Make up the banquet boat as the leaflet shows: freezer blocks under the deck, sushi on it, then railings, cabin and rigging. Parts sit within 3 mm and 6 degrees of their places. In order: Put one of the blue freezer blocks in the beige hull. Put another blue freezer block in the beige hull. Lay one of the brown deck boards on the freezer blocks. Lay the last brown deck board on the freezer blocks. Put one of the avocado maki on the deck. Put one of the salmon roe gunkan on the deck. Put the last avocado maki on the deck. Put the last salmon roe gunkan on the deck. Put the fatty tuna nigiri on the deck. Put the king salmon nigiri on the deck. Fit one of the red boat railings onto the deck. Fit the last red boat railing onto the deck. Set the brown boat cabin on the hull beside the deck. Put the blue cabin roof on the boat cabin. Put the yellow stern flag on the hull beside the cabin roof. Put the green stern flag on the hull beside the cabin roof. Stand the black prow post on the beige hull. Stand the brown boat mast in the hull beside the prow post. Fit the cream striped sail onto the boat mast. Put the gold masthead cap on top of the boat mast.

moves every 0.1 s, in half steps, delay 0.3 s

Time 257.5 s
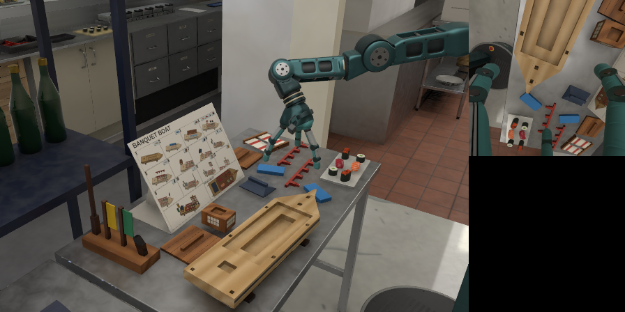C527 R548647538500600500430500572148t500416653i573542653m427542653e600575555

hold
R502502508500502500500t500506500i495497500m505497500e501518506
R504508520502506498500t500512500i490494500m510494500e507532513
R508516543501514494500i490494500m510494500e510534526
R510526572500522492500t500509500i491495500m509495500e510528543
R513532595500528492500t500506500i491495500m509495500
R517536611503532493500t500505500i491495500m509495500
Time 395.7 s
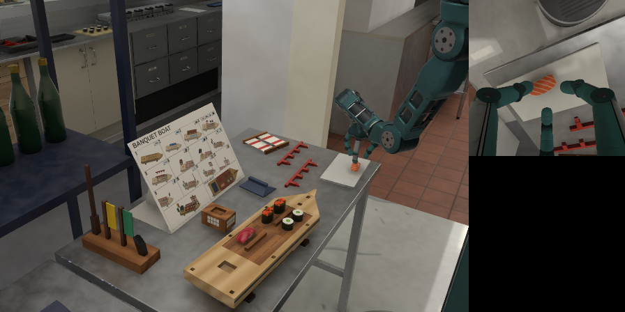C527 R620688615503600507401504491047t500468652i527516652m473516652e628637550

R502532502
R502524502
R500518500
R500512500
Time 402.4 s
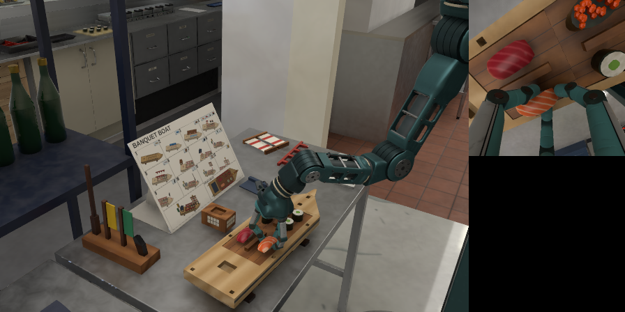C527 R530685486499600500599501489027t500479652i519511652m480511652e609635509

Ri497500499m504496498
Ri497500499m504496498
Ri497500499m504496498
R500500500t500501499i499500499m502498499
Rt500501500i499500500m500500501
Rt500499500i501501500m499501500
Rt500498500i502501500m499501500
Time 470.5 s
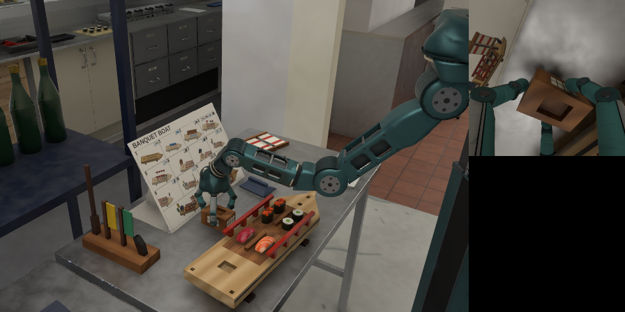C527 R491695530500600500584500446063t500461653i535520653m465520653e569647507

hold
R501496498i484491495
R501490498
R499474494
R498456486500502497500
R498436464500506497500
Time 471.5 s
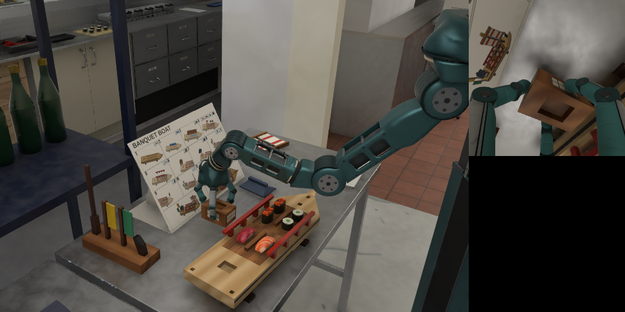C527 R490686526501600500583499444060t500464652i533519653m465520652e567646505

R507446390497504500500i484492495m516493496
R513462384497502500500i483492495m516493496
R519486379i483492495m516493496
R525508381i483493495m516493496
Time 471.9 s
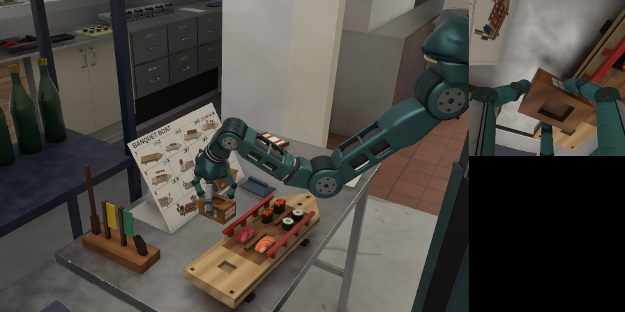C527 R490670506502600498579497439059t500464652i533519653m466520652e562641495

R530526384503498500500i483493495m516493496
R527536406504498501500i483493495m516493495
R518538439503498502500i483493495m516493495
R511532471i483493495m516493495
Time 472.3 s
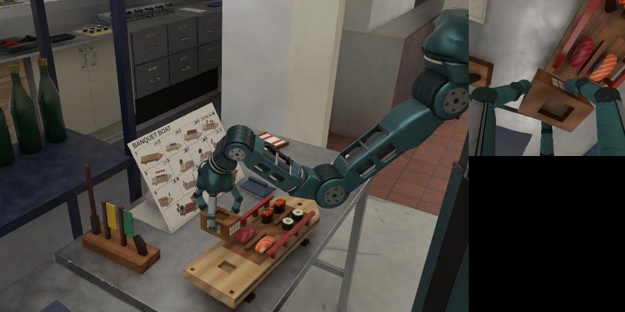C527 R494666480502600497579497438059t500464652i533519653m466520652e563641482

R504520491i483493495m516494496
R500508500i483493495m516494496
R500502500500500500500i483493495m516494496
Ri483493495m516494496
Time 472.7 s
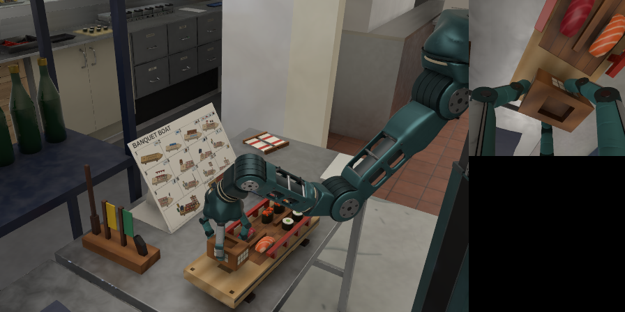C527 R499674465501600500579500439059t500464652i533519653m466520652e568644475

Ri483494495m516494496
Ri483494495m516494496
Ri483494495m517494496
Ri483494495m517494496
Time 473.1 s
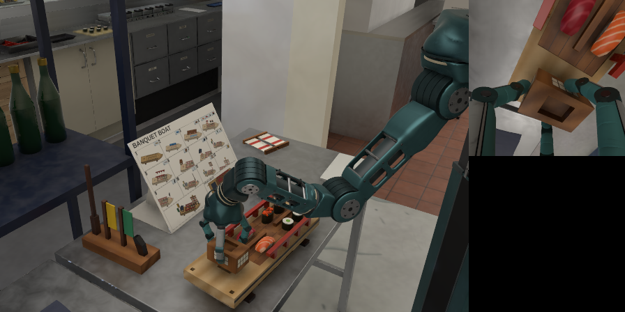C527 R498675465501600500579500439059t500464652i533519653m466520652e569645475

R502500501i483494495m517494495
Ri483494495m517494495
Ri482494495m517494495
Ri482494495m517495496
Ri482494495m517495496
Rt500508498i482494495m517495496
R498502503i482494495m517495496
R497506505i482494495m517495496
R497508505500502500500i482494494m517495495
R499508502i482494495m517495495
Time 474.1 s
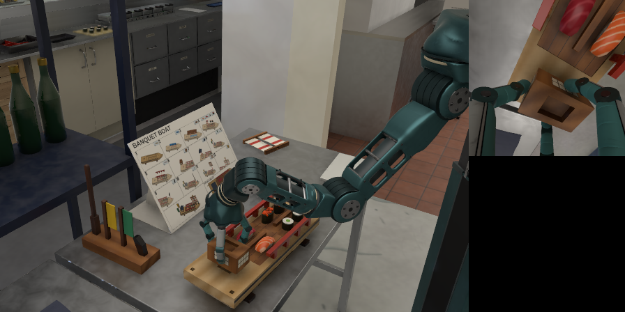C527 R499675465501600500579500439059t500464652i533519653m466520652e569645475

R500506500i482494495m518495495
R500506500i483495495m517495495
R500506500i483495496m517495496
R500506500i483495495m517495495
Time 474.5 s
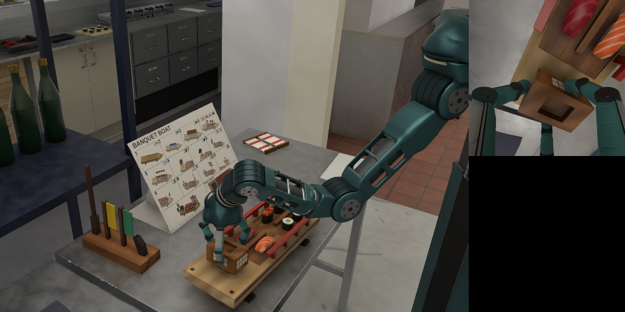C527 R498677466501600500579500439059t500464652i533519652m466520652e569645475

R500508500i483495495m517495495
R500508500i482495495m518495495
R500508500i482495495m517495496
R500506500i482495495m517495496
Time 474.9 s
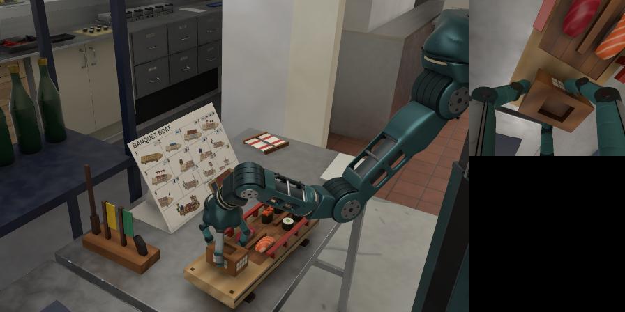C527 R498679466501600500579500439059t500464652i533519653m466520652e569645476

R500506500i482495495m517495496
Rt500507498i482495495m518495495
Ri482495495m518495495
Ri482495495m518495495
